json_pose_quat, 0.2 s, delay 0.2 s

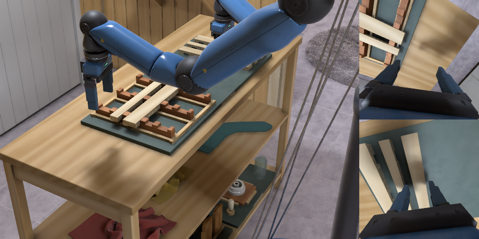R 422 -553 61, 0 0 -100, 24 97 0, 50. L 634 69 177, 0 0 -100, 0 100 0, 94. Base. Camera -2 1337 999, 25 -80 -54, -96 -30 -1
{"right": {"position": [0.422, -0.553, 0.061], "rotation": [0.002, -0.122, -0.992, -0.001], "gripper": 0.050}, "left": {"position": [0.634, 0.069, 0.177], "rotation": [0.000, 0.000, -1.000, 0.000], "gripper": 0.094}, "base": [0.000, 0.000, 0.000]}

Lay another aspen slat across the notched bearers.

{"right": {"position": [0.422, -0.553, 0.054], "rotation": [0.001, -0.122, -0.993, 0.001]}, "left": {"position": [0.634, 0.070, 0.177]}}
